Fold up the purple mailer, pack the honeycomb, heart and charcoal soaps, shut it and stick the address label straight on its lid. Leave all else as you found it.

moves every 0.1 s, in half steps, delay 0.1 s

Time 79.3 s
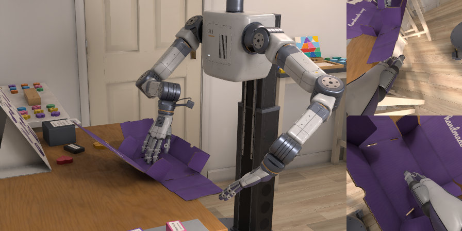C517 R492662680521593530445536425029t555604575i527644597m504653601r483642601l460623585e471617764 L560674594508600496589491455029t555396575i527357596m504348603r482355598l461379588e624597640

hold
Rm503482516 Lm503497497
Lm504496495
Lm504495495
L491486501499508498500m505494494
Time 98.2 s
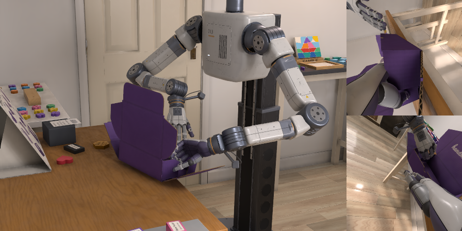C517 R507663704500600497502497400030t555604575i527644597m504654602r482645597l460623585e458616801 L499658628423547457549500413000t515460623i520448626m505449625r488450620l472451609e619625660

R571510414496512500500e557540406
R568510411496510500500e560532407
R558510411496508500500e561524416
R546508418496508500500e554514424
R525502442
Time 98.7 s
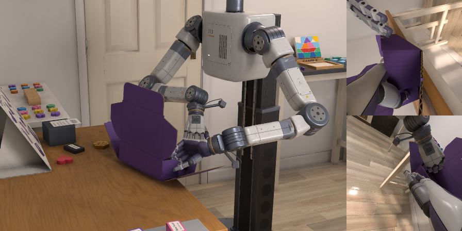C517 R523665683499600494492494400030t555604575i527644597m504654602r482645597l460623585e473626778 L499658628423547457549500413000t515460623i520448626m505449625r488450620l472451609e619625661

R506498471 L498508497500500500500
R491496489 L494504494505500492500
L493498493512500485500
R492498495 L491492489517500482500
R494500494 L491490489517498482500
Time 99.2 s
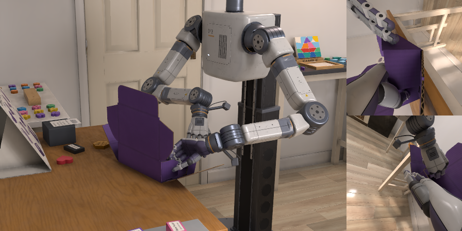C517 R524665677499600493491493401030t555604575i527644597m504654602r482644598l460623585e477626771 L498658627427554459550501413000t515460624i520448625m505449625r488450621l472451609e618623658

R492498495 L486490492510492489500m500512493r501502500
R488498496 L481494495503484493500
R484500493 L477498497498480497500
R483500492 L476500496496476498500m502510494r500503499
R484500493r500501499 L476502496497476499500
